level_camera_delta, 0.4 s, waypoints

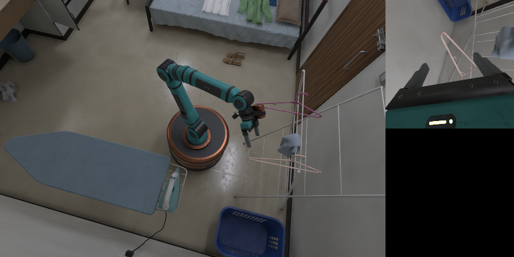R 344 1015 386, 34 67 -66, 58 41 71, 108. Camera 2223, 2 92 40, 100 -2 0

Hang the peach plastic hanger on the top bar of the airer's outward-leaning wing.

R465485519527491473500
